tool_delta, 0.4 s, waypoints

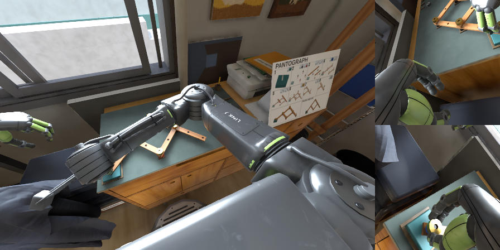R -287 444 160, -1 100 1, -76 -1 65, 18, tips 12 28 124, 24 59 124, 8 63 126, -10 43 56, -22 42 51. L -503 367 225, 0 100 0, -75 0 -66, 33, tips 15 -23 124, 23 -71 126, 6 -70 125, -10 -40 66, -21 -39 59. Base. Head -21 51. Camera 501, 0 78 63, 100 0 0

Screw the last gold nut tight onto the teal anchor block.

R498500500500500501516t503493500i500512500m500508499r500498506l500500503 L500500500500500500499t500500500i500500500m500499500r500500500l501500499 B500500500 E501500
